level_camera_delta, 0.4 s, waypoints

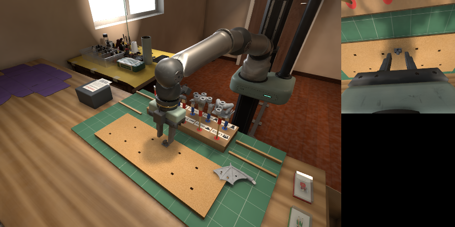R -17 427 427, -6 100 -7, 78 0 -62, 37. Base. Camera 491, 0 61 79, 100 0 0

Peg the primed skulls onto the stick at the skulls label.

R498527498 B500500500
